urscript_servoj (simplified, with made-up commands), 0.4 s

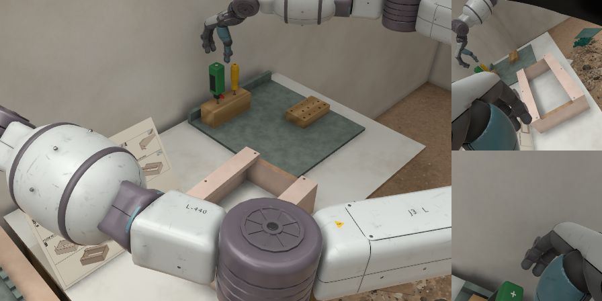R joints 96 33 -87 53 58 -60 49, 984 -346 289, 0 -1 -100, 94 -35 1, 68, tips 21 13 153, 34 102 155, 9 103 154. L joints 110 53 -98 56 132 -92 -91, 748 474 406, 0 0 -100, 8 100 0, 51, tips 21 -22 153, 30 -93 155, 6 -93 155. Torso joints 547. Base. Camera 190 902 1078, 40 -66 -63, -85 -52 0
right: servoj([1.6703, 0.5734, -1.5141, 0.9264, 1.0180, -1.0486, 0.8516])
right: rq_move(109)
right: set_thumb([0.021, 0.013, 0.153])
right: set_index([0.034, 0.102, 0.155])
right: set_middle([0.009, 0.103, 0.154])
left: servoj([1.9127, 0.9259, -1.7145, 0.9786, 2.3005, -1.6024, -1.5903])
left: rq_move(146)
left: set_thumb([0.021, -0.022, 0.153])
left: set_index([0.030, -0.093, 0.155])
left: set_middle([0.006, -0.093, 0.155])
set_torso([0.547])
set_base([0.000, 0.000, 0.0000])

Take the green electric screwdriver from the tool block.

right: servoj([1.6451, 0.5814, -1.4864, 0.9010, 1.0804, -0.9824, 0.7015])
right: set_thumb([0.021, 0.014, 0.153])
right: set_middle([0.009, 0.102, 0.154])
left: servoj([1.9155, 0.9281, -1.7146, 0.9842, 2.2988, -1.6010, -1.5870])
left: set_middle([0.005, -0.093, 0.155])
set_base([0.000, 0.000, 0.0001])
